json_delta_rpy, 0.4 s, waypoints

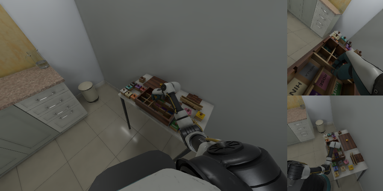R 527 -306 69, 2 5 -100, 83 56 4, 0, tips 15 41 124, 22 56 125, 5 54 125, -9 40 61, -19 35 58. Base. Camera 65 -31 699, 63 -23 -74, -35 -94 0

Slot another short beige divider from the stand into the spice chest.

{"arm": {"position": {"x": -0.4, "y": 0.3, "z": -13.2}, "rotation": {"roll": -0.6, "pitch": -0.3, "yaw": 0.0}, "thumb": {"thumb_x": 4.5, "thumb_y": 33.3, "thumb_z": -17.8}, "index": {"index_x": -1.5, "index_y": -16.3, "index_z": -7.2}, "middle": {"middle_x": 0.1, "middle_y": -16.5, "middle_z": -9.7}, "ring": {"ring_x": -0.2, "ring_y": 0.1, "ring_z": -0.1}, "little": {"little_x": 1.0, "little_y": 0.1, "little_z": 0.3}}, "base": {"forward": 0.0, "left": -0.1, "turn_left": 0.0}}
